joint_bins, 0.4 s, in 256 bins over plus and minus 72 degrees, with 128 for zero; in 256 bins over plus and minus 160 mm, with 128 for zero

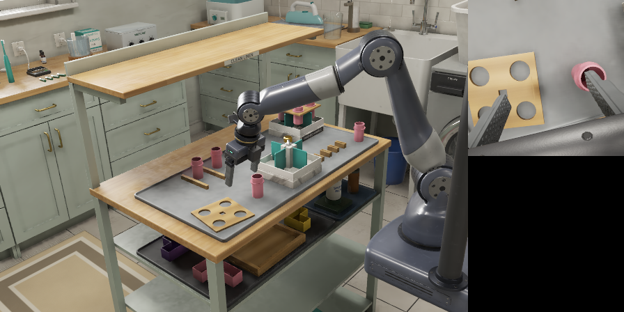R joints -37 32 77 -14 62 43, 498 257 104, 26 -5 -96, -1 -100 5, 91. Torso joints 367. Base. Camera -414 1158 761, 65 -63 -42, -71 -70 -5

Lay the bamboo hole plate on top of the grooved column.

127 131 126 137 124 98 211 128 128 128 128
